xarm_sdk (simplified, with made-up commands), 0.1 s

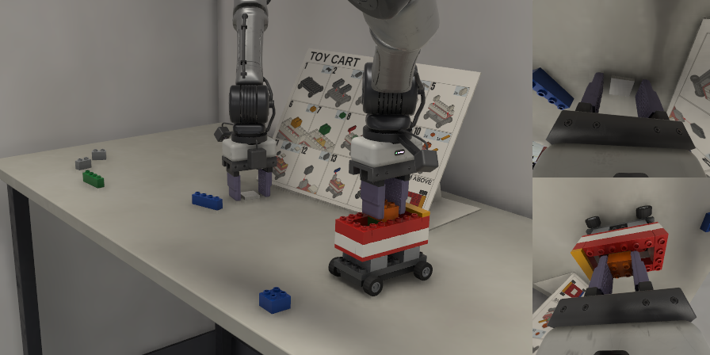R 331 -44 115, 0 0 -100, -69 -72 0, 31. L 47 281 13, 0 0 -100, 80 60 0, 52. Base. Camera 404 -1137 488, -21 93 -29, 97 22 0
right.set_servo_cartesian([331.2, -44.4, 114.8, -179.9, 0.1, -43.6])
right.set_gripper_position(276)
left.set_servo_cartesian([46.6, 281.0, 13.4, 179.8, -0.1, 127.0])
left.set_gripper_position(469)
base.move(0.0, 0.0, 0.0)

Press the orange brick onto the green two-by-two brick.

right.set_servo_cartesian([331.2, -44.4, 114.8, -180.0, 0.1, -43.6])
right.set_gripper_position(430)
left.set_servo_cartesian([46.4, 281.3, 13.3, 179.9, 0.3, 127.0])
left.set_gripper_position(107)
base.move(-0.1, 0.1, 0.0)
